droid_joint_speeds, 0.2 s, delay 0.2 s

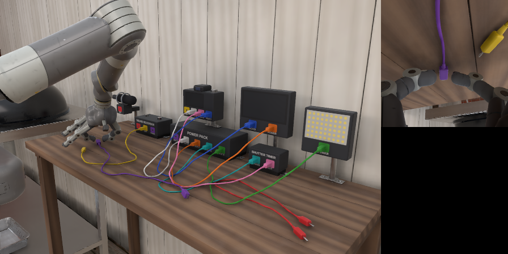R joints 28 62 70 109 -74 44 -99, 563 317 22, 9 44 -89, -92 39 10, 23, tips 0 -25 157, 30 123 158, 0 21 159, -30 124 157. Torso joints 723. Base. Camera -51 -783 392, 70 67 -25, 69 -72 0

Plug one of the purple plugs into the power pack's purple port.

[-0.03, 0.02, -0.04, -0.01, -0.02, -0.04, 0.03, 0.91, 0.000, 0.005, -0.002, 0.000, 0.000, 0.000, 0.000, 0.000, 0.000, 0.000, 0.000, 0.000, 0.000, 0.000, 0.000, 0.00]
